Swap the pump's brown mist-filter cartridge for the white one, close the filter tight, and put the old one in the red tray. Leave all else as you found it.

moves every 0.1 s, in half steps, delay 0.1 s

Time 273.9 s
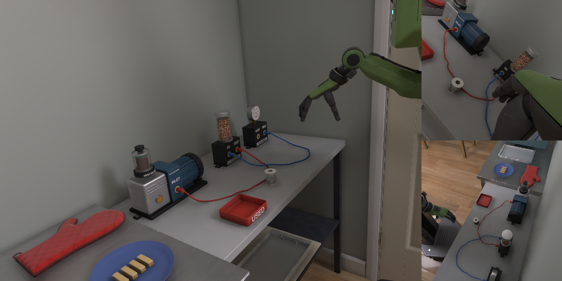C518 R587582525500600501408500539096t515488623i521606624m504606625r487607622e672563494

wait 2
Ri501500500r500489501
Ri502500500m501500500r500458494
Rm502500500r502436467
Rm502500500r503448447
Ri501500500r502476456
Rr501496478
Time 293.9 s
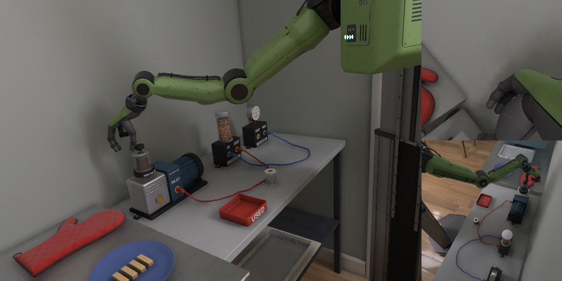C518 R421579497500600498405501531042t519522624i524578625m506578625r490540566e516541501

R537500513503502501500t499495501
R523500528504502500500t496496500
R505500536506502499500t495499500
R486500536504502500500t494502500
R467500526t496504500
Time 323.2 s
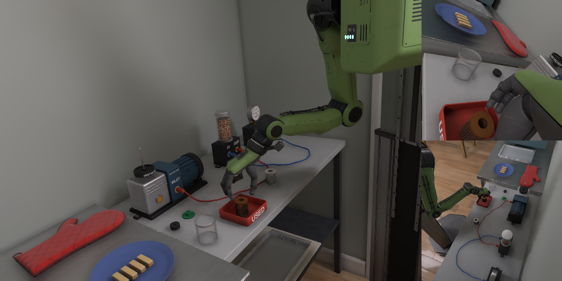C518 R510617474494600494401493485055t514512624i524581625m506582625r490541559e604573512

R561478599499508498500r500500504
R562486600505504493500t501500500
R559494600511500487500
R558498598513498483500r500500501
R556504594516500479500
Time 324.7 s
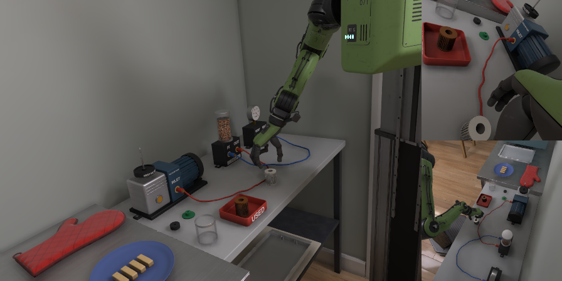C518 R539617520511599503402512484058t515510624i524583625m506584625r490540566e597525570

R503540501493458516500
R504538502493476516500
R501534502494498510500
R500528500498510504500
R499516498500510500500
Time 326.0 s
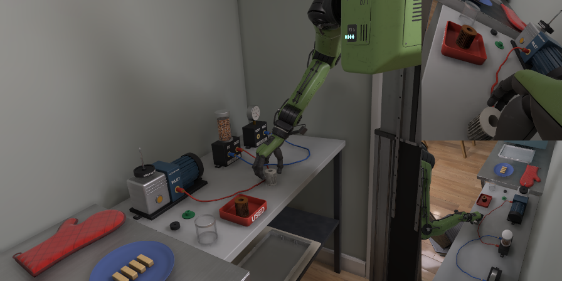C518 R539628520500600500406499466058t515510624i524583625m506584625r490540566e607533564

R500500500
hold
hold
Rt500509500i500491500m500491500
Rt500512500i500488500m500488500
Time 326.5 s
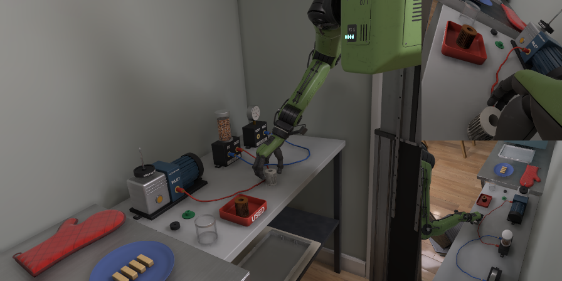C518 R539628520500600500406500466058t515510624i524583625m506584625r490540566e607533564

Rt500512500i500488500m500488500
Rt500500499i500499500m500499500
Rt500509498i499496499m500496498r500500499
Rt502523494i499490497m500490496r500500497
Rt503535489i498482496m499483494
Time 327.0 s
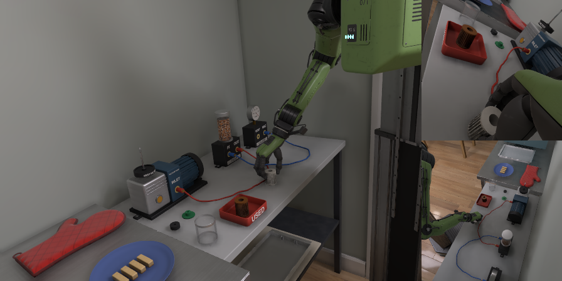C518 R539628520500600500406500466038t515520624i524573625m506573625r490540566e607533564

Rr500500497
R500492500502494499500i498482495m499482494r500500497
R500476500503484498500
R498460497512474497500t503533488r500500497
R496446493525468495500i498483496m500484495r500501497
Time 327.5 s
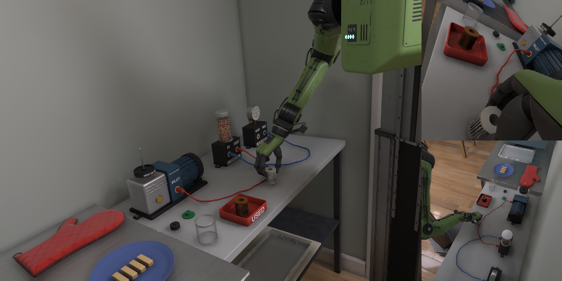C518 R539626520500600501408500461033t515522624i523571625m506571625r490540561e604530566

R486434487533472497500
R469424483539484503500r500501497
R450416480536496511500t503532489i498483495r500501498
R433414481527506519500t503529490i498484495m500484494
R419416480517514525500t503527491i499485496m500485495r500501499
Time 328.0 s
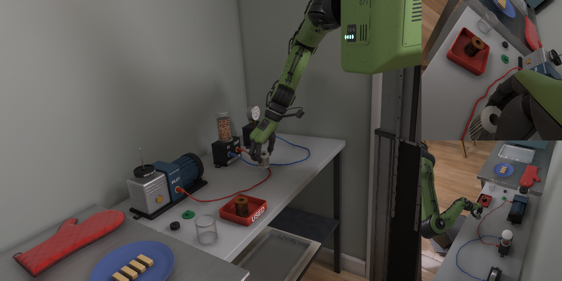C518 R532607518496596529417513446033t515523624i523571625m506572625r490542557e588521572

R410422480509518527500t503526492i499486496m500486495r500501499
R403430480500520528500i499487497m499487496
R399436477494520529500
R394438476486522529500t502525493
R390442478481524527500
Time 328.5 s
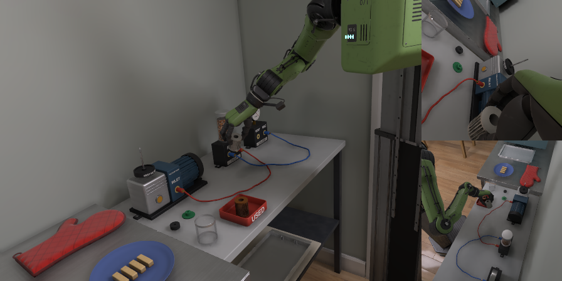C518 R508587513479591537408495462034t515523624i524571625m506572625r490543556e583536565

R389446479479528524500
R384448479477530520500
R381452478474534515500t502527492
R380456479473536506500t503528491i498486496m500486495
R376462481474540494500
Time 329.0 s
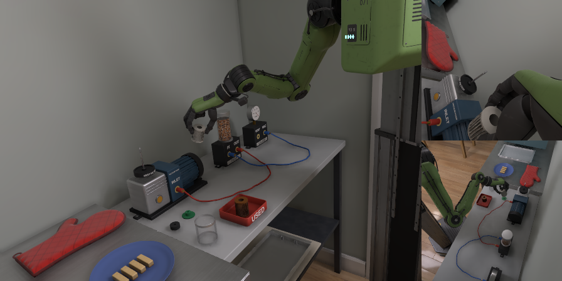C518 R478573507470592525405471491034t515522624i524571625m506571625r490543556e569558544

R374468482474540483500t503530490i498485496
R379476482474534475500t503531490m500485495
R383484482478528473500i498484496
R397490485481520479500
R418498489486512487500
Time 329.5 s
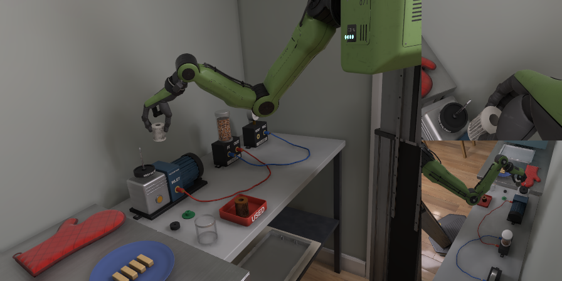C518 R446566500492599509404490528034t515522624i524570625m507571625r490543556e533557513

R440508495490506494500
R460518498494504497500t503529491i498486496m499486495
R477518500
hold
R499502503
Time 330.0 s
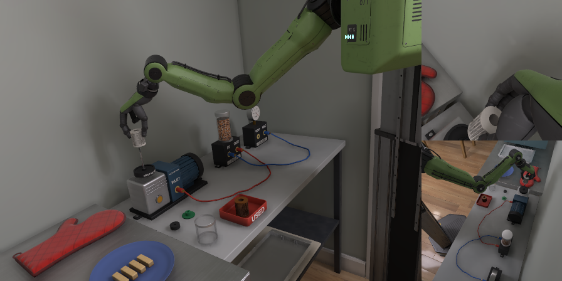C518 R431568498501600500406501534034t515522624i524570625m506571625r490543556e521547504

hold
hold
hold
R500502500498504504500
R502506499496506505500
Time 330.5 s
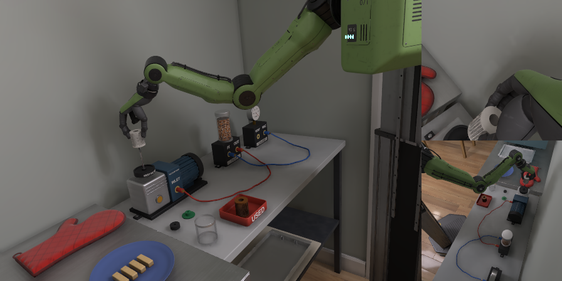C518 R431569498500600500406500534034t515522624i524571625m506571625r490543556e521547505

R503516501
R500528500
R500540500500498500500
R500548500
R502550499501496502500
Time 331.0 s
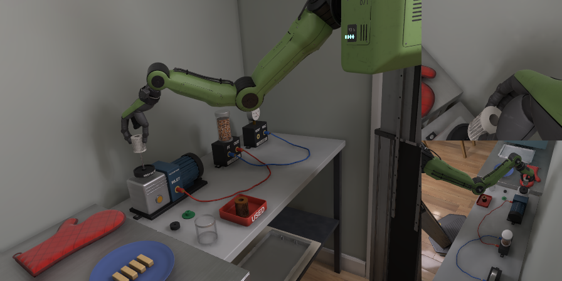C518 R431574498498600498407499536034t515522624i524571625m506571625r490543556e524550505

R502548499
R500542500500498500500
R500536500500498500500
R501526497
R501520497500498500500
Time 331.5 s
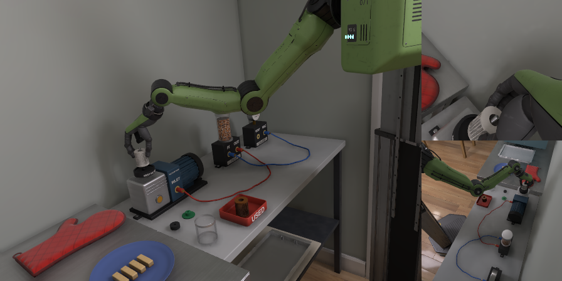C518 R431587498497600498406498534034t515522624i524571625m506571625r490543556e527553505

R500518500
R500518500
R501522502
R501528502t503531490i498485496
R501532502501498497500
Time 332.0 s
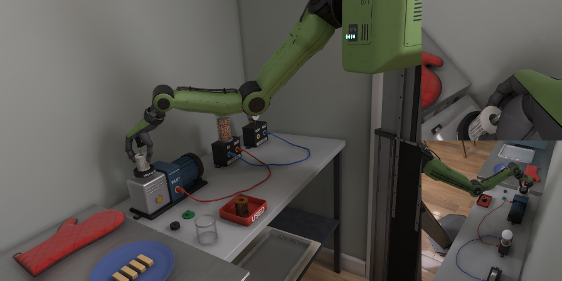C518 R431590498497600498406497533033t515522624i524570625m506571625r490543556e527553505

R501534502
R501532502t504532489m500486496
R501532502501500497500t503533489i499485496m500485495
Rt503534488i499484496
Rm500484495
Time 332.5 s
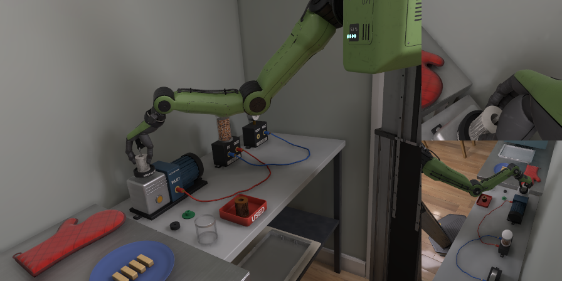C518 R431591498496600498405497532033t515522624i523570625m506571624r490543556e528554505

R501528502m500485495
R501522502
R501512502
R501506502t503532489i498485496
R503500501501502497500
R503498501t502531490i498486496m500486496
